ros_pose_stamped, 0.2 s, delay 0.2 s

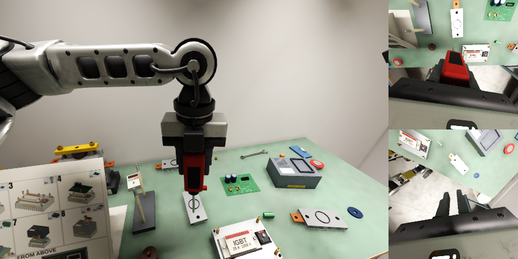R 440 -341 376, 0 1 -100, 90 -44 0, 18. L 365 64 291, 0 0 -100, 17 -98 0, 42. Base. Camera 129 17 524, 85 17 -50, 19 -98 0
right_pose: {position: {x: 0.4398, y: -0.3406, z: 0.3765}, orientation: {x: -0.848, y: -0.530, z: -0.001, w: 0.002}}
right_gripper: {position: 0.0176}
left_pose: {position: {x: 0.3649, y: 0.0642, z: 0.2911}, orientation: {x: -0.996, y: -0.088, z: 0.000, w: 0.002}}
left_gripper: {position: 0.0418}
base: {forward: 0.0000, left: 0.0000, turn_left: 0.000}

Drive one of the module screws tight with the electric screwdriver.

right_pose: {position: {x: 0.4396, y: -0.3406, z: 0.3763}, orientation: {x: -0.848, y: -0.530, z: -0.001, w: 0.003}}
left_pose: {position: {x: 0.3424, y: 0.0009, z: 0.2675}, orientation: {x: -1.000, y: 0.011, z: 0.000, w: 0.001}}
left_gripper: {position: 0.0321}
